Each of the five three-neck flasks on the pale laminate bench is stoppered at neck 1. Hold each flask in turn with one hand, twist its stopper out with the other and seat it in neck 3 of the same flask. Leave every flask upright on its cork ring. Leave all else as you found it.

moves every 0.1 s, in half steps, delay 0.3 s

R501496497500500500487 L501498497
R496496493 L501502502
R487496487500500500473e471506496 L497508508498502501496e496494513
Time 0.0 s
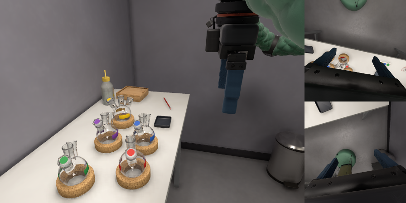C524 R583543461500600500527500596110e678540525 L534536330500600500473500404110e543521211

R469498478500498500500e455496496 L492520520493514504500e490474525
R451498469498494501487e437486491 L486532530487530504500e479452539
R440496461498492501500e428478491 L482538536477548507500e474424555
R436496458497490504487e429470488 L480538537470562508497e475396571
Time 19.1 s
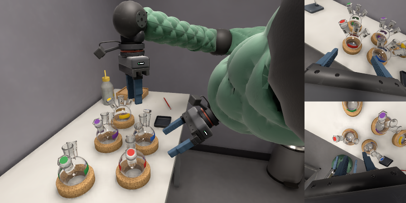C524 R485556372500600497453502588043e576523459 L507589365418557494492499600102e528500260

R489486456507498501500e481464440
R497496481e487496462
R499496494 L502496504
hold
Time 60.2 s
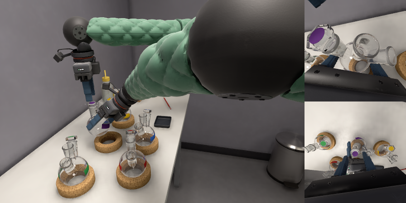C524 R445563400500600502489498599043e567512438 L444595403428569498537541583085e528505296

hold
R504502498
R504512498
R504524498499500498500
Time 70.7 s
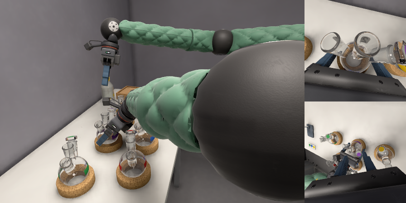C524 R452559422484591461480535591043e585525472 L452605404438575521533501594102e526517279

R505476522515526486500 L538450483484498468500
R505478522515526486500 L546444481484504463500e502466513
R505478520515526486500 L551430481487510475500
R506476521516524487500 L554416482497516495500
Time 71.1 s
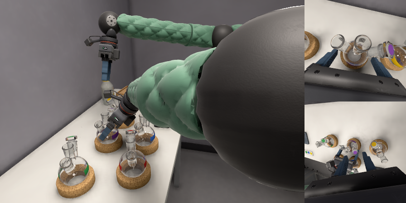C524 R453555427487595472498528596043e584520471 L457598402443580518532502595102e526511277

R507476523515524486500e473468455 L550418493505520511500
R506474521515524486500e473470451 L546436515510520524500
R506476521515526486500 L540460540511518530500
R507484523515526486500 L533484557513518531500
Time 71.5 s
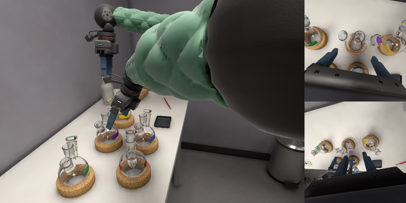C524 R453551432493599484519517597043e581514468 L467584398457589514539504592102e527500273

R504476525513526487500 L523496573513520531500
R506478521513526487500 L520512584513522529500
R508478521514522488500 L512524590512526519500
R507476519512516492500 L501538591511528504500
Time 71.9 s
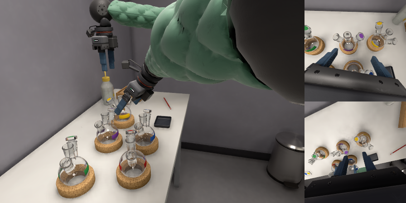C524 R454547437502600496538504593043e578507463 L475575405443578528550506586102e527496270

R506480513506510495500 L489544581507526492500
R505490506 L484544562504518487500
L482534540503510487500
L485524523
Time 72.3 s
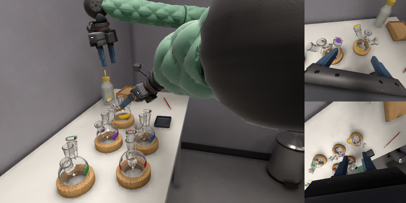C524 R455542442510599504552492585043e576503458 L477580424441567544564507576102e526504280

L491510509
L496502502
hold
L501498497
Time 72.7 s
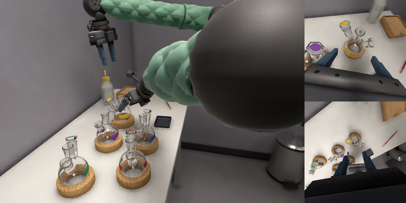C524 R455542444511599504553490584043e575502457 L473589435450571550571500570102e527509289

hold
hold
hold
L496506504e503514528
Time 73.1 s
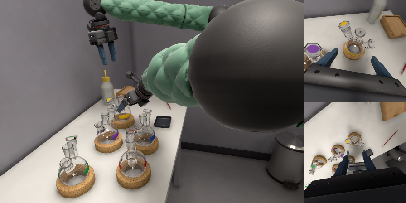C524 R455541443511599504553490584043e576502457 L472589436450571550571500570102e527510290

L487514511
R504496498 L482524518500498500500
L479528520
L480528519
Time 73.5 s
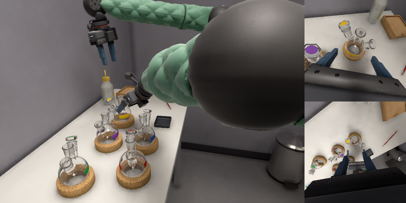C524 R455542443511599504553490584043e575502457 L471591436450571550571500570102e527510291

L484524517
L485522514
R504496496 L483522515
L484524517
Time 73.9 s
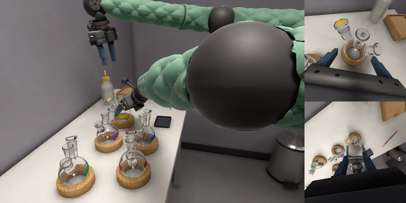C524 R455542444511599504553490584043e575502457 L467597441450571550570500571102e528514297

L486522516
L487516511
L491510509
L496506502
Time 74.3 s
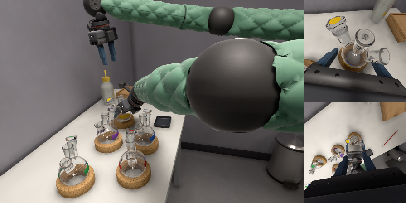C524 R455541444511599504553490584043e576502457 L463603445450571550570500571102e529519303

hold
hold
R503496496 L503496496500500500465
hold
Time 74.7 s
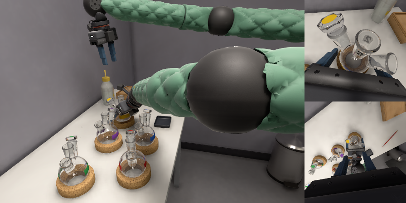C524 R455542444511599504553490584043e576502457 L461606447450571550570500571102e530522307

L504496498
hold
hold
hold
hold
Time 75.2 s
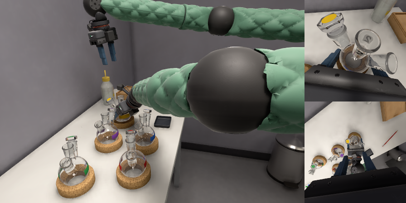C524 R455541444511599504553490584043e575502457 L461606447450571550570500571085e530522307

hold
L503484496
L503472496
R504502496 L504454498498498505500
R505514497e485510470 L506446499496498509500
R509538500 L505456502489498519500
R510558502 L505474502485496528500
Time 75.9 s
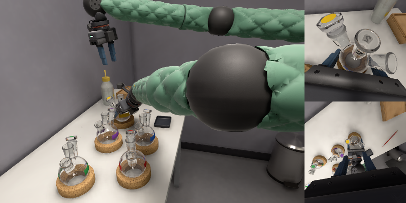C524 R455542444511599504553490584043e575502457 L461603447450571550570500571085e530520306

R512576501 L506492504484496530500
R511576499 L504494503487496527500
R509558500 L502494499489498519500
R508536498 L505494497494498510500
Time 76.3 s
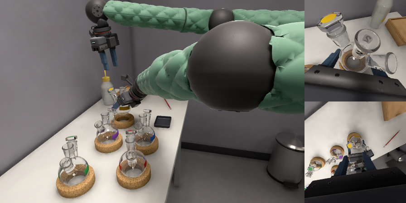C524 R456549444511599505553490584043e577506460 L461595447440567544568514572084e530514309

R504514496 L505494497498498505500
R504504496
hold
hold
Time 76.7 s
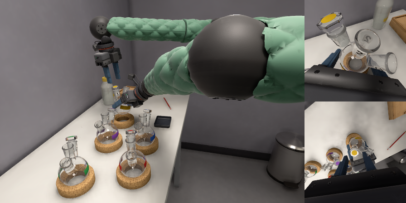C524 R457563445511599504553490584043e578513463 L461595448430561538564529571084e531513313

hold
hold
L503496496
hold
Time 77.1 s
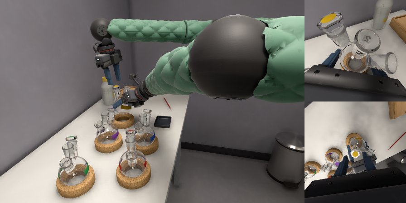C524 R458564445511599504553490584043e578514463 L462595448429560537563530572084e531513313

hold
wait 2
R505502497
R507510496e486508476
R508522498 Le505512520
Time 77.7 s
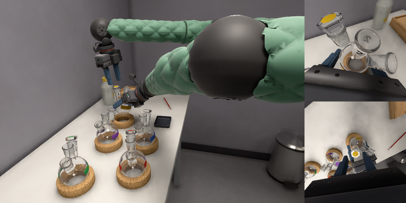C524 R458564445511599504553490584043e578514463 L462595448429560537563530572084e531513313

R506528499
R505526497
R505518497 L503498496
R504504498
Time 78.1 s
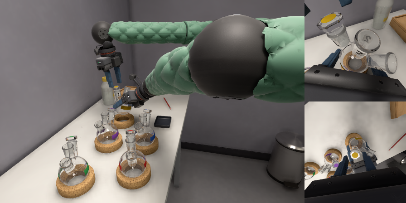C524 R458567445511599504553490584043e579514464 L462595448429560537563530572084e531513314

R504500498
hold
R504496498500500500468
hold
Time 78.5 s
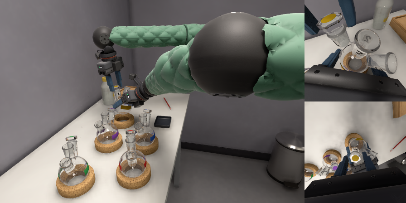C524 R459571445511599504553490584043e579516464 L462595448429560537563530572084e531512314

hold
hold
hold
R503496496
R503496496501508502500
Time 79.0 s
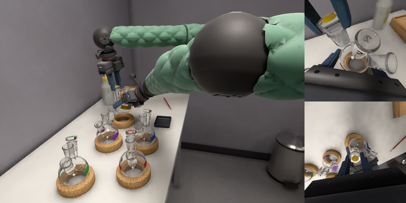C524 R459571445511599504553490584029e579516465 L462595448429560537563530572085e531512314

R503494496503524501500
R503494496505542502500
R503494496506560504500
R503494496506564504500
R501490497505554502500
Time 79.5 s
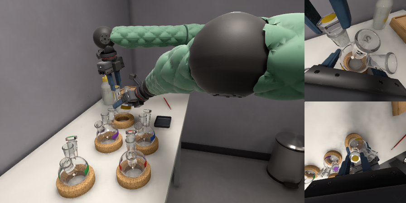C524 R459571445511599504559490580029e579517465 L462595448429560537563530572085e531512314

R501482497505540502500
R500470496504528503500
R500454500502520504500e484484472 L503498496501500497500
R502440513497516508500 L503496496503500496500
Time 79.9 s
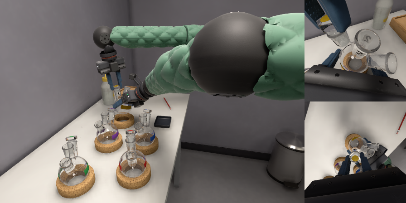C524 R459571445511599504587488549029e579518464 L462595448429560537563530572085e531512314

R512446528492512515500 L503496496504500491500
R530472543488506524500 L504498498510500484500
R545494545483502533500e575532596 L503496501512500479500
R552504537480502537500 L503496501512500479500
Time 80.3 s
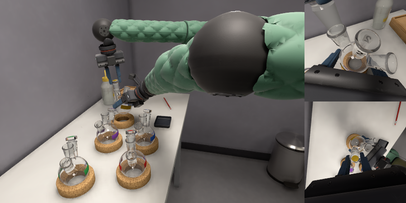C524 R458562446508600503594491533029e580514466 L462595448430561538564529572085e531512314

R558508522479502535500 L504496498512500479500
R563510509481500534500 L503496496513500478500
R556516496484498530500 L502496495511500481500
R540522487488498521500 L502496495507500487500
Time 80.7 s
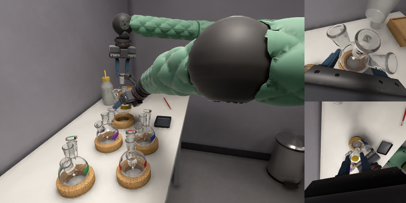C524 R466560455487599492594515529029e598517488 L462596449439567542566515573085e531513311

R520520486492500511500 L504496498504502494500
R507510492 L501500497503500496500
L502498499
L503496496500500500500
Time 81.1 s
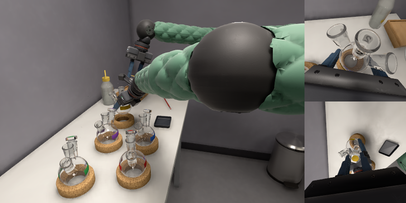C524 R477564455466592482589537526029e616527503 L462595448448571547567501574084e530515307

R503494496
R504494498501500502500 L503496496
L504496498
hold
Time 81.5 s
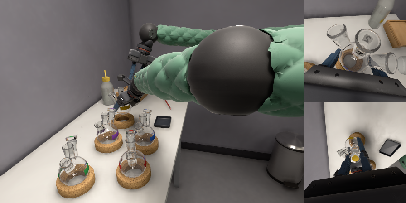C524 R478566455465592480588539525029e618528504 L462596449449572548568499574084e530516307

hold
hold
R500498500
hold
hold
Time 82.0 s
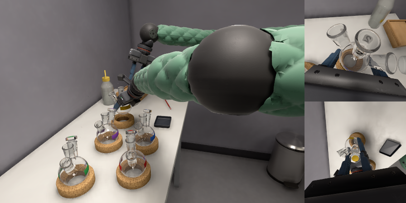C524 R478565455464591480588540525029e618528504 L462596449449572548568499574084e530516307

L503496496
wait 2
R499500494
R496508493
R494516492
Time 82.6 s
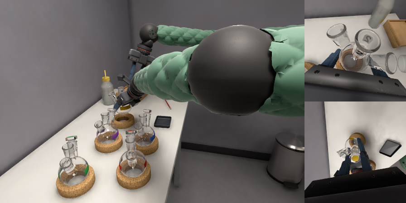C524 R478566455464591480588540525029e618529504 L462596449449572548568499574084e530516307

R494522492501498502500
R491526491504486504500
R490526489510472506500e477516480
R491522491513466507500e478508482
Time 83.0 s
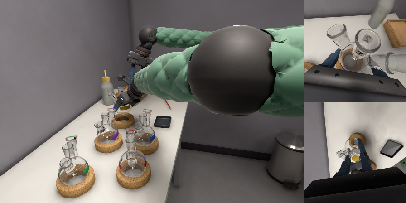C524 R476568454464591480588540525029e617530503 L462596449449572548568499574084e530516307

R494516492515466508500
R496514496515464508500
R497512495516460510500
R498506496522444513500
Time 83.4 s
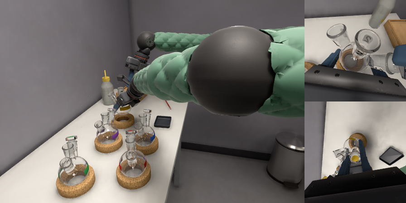C524 R474574453464591480579541545029e616531502 L462596448449572547567499574085e530516307

R500504496529430517500
R500504496521448512500
hold
R500502496503492501500
